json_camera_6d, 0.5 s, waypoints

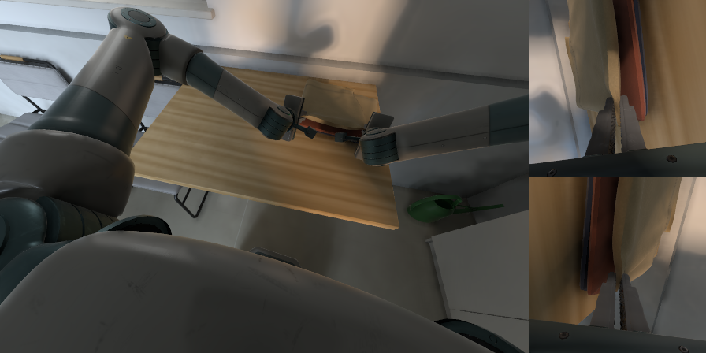R 359 -165 620, 38 -38 84, 18 -86 -47, 7. L 140 -229 660, 44 -36 82, -18 86 47, 8. Base. Camera 501, 0 -51 -86
{"right": {"position": [0.359, -0.165, 0.620], "rotation": [-0.907, -0.334, 0.258, 0.182, -0.861, -0.475], "gripper": 0.007}, "left": {"position": [0.140, -0.229, 0.660], "rotation": [0.878, 0.360, -0.315, -0.184, 0.862, 0.473], "gripper": 0.008}, "base": [0.000, 0.000, 0.000]}

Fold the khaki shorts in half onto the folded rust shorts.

{"right": {"position": [0.358, -0.163, 0.618], "rotation": [-0.905, -0.332, 0.266, 0.182, -0.867, -0.464], "gripper": 0.022}, "left": {"position": [0.140, -0.227, 0.657], "rotation": [0.875, 0.363, -0.320, -0.190, 0.866, 0.463], "gripper": 0.036}, "base": [0.000, 0.000, -0.001]}
